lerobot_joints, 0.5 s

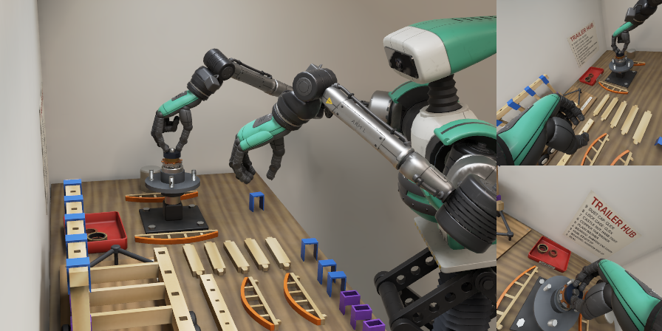R joints 101 29 -67 76 60 -83 39, 665 -109 1051, 2 1 -100, 100 8 2, 15, tips 15 33 123, 23 63 125, 6 63 125, -10 41 66, -22 39 60. L joints 114 79 -71 112 103 -79 27, 465 264 1116, -7 -25 -97, -97 25 0, 22, tips 15 -28 125, 21 -65 126, 4 -65 125, -13 -66 122, -27 -68 109. Torso joints 194. Base. Camera 497 1538 1541, -1 -95 -31, -100 0 2
{"right_j1.pos": 100.9, "right_j2.pos": 28.5, "right_j3.pos": -67.0, "right_j4.pos": 76.5, "right_j5.pos": 60.1, "right_j6.pos": -82.8, "right_j7.pos": 39.0, "right_grip.pos": 16, "right_thumb_x.pos": 15.0, "right_thumb_y.pos": 32.9, "right_thumb_z.pos": 123.2, "right_index_x.pos": 23.4, "right_index_y.pos": 63.1, "right_index_z.pos": 125.0, "right_middle_x.pos": 6.2, "right_middle_y.pos": 63.0, "right_middle_z.pos": 124.7, "right_ring_x.pos": -10.1, "right_ring_y.pos": 40.5, "right_ring_z.pos": 66.2, "right_little_x.pos": -21.7, "right_little_y.pos": 39.0, "right_little_z.pos": 59.9, "left_j1.pos": 113.8, "left_j2.pos": 79.0, "left_j3.pos": -70.6, "left_j4.pos": 111.9, "left_j5.pos": 103.5, "left_j6.pos": -79.3, "left_j7.pos": 27.4, "left_grip.pos": 23, "left_thumb_x.pos": 15.0, "left_thumb_y.pos": -28.4, "left_thumb_z.pos": 124.6, "left_index_x.pos": 21.0, "left_index_y.pos": -65.4, "left_index_z.pos": 125.5, "left_middle_x.pos": 3.9, "left_middle_y.pos": -65.4, "left_middle_z.pos": 125.4, "left_ring_x.pos": -12.5, "left_ring_y.pos": -65.9, "left_ring_z.pos": 121.5, "left_little_x.pos": -27.0, "left_little_y.pos": -68.3, "left_little_z.pos": 109.2, "t1.pos": 193.5, "forward.pos": 0.0, "left.pos": 0.0, "turn_left.pos": 0.0}

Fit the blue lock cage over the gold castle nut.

{"right_j1.pos": 102.3, "right_j2.pos": 30.7, "right_j3.pos": -64.8, "right_j4.pos": 70.0, "right_j5.pos": 62.4, "right_j6.pos": -82.5, "right_j7.pos": 30.2, "right_grip.pos": 81, "right_thumb_x.pos": 15.1, "right_thumb_y.pos": 1.5, "right_thumb_z.pos": 124.7, "right_index_x.pos": 23.3, "right_index_y.pos": 91.7, "right_index_z.pos": 125.3, "right_middle_x.pos": 6.3, "right_middle_y.pos": 93.8, "right_middle_z.pos": 125.2, "right_ring_x.pos": -10.1, "right_ring_y.pos": 40.5, "right_ring_z.pos": 66.5, "right_little_x.pos": -21.0, "right_little_y.pos": 39.1, "right_little_z.pos": 59.7, "left_j1.pos": 114.0, "left_j2.pos": 78.9, "left_j3.pos": -70.5, "left_j4.pos": 111.9, "left_j5.pos": 103.5, "left_j6.pos": -79.5, "left_j7.pos": 27.5, "left_grip.pos": 23, "left_thumb_x.pos": 15.1, "left_thumb_y.pos": -27.6, "left_thumb_z.pos": 124.5, "left_index_x.pos": 21.1, "left_index_y.pos": -65.7, "left_index_z.pos": 125.7, "left_middle_x.pos": 3.9, "left_middle_y.pos": -65.8, "left_middle_z.pos": 125.4, "left_ring_x.pos": -12.6, "left_ring_y.pos": -65.9, "left_ring_z.pos": 121.6, "left_little_x.pos": -27.0, "left_little_y.pos": -68.1, "left_little_z.pos": 109.2, "t1.pos": 193.4, "forward.pos": -0.1, "left.pos": 0.0, "turn_left.pos": 0.0}
